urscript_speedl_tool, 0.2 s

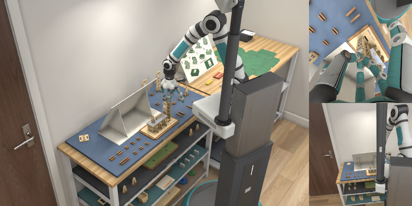R 81 1265 1835, -1 100 1, -64 0 -77, 1, tips 0 -8 145, 89 -29 145, 5 7 146, -6 7 146, -90 -29 145. Base. Camera 1461, -1 58 81, 100 1 0

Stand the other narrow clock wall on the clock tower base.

speedl(in_tool([-0.002, 0.000, 0.020, 0.00, 0.00, 0.00]), a=5)
rq_move(213)
set_thumb([0.000, 0.000, 0.000])
set_index([0.000, 0.000, 0.000])
set_middle([0.000, 0.000, 0.000])
set_ring([0.000, 0.000, 0.000])
set_little([0.000, 0.000, 0.000])
set_base([0.000, 0.000, 0.00])
